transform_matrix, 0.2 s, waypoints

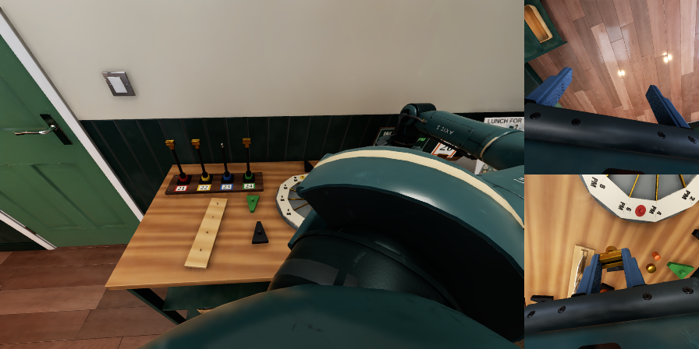R 31 -705 173, 1 0 -100, 94 -33 1, 30. L 291 439 286, 0 0 -100, -12 99 0, 110. Base. Head -53 40. Camera 81 -68 569, 46 -61 -64, -80 -60 0
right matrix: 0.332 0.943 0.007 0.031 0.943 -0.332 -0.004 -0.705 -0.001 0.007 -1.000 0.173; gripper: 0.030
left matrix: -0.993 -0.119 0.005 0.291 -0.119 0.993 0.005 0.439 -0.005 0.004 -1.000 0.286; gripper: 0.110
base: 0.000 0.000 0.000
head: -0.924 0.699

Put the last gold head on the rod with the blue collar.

right matrix: 0.224 0.975 0.014 0.089 0.975 -0.224 0.003 -0.686 0.006 0.013 -1.000 0.187; gripper: 0.016
left matrix: -0.993 -0.119 0.004 0.291 -0.119 0.993 0.004 0.438 -0.004 0.003 -1.000 0.285
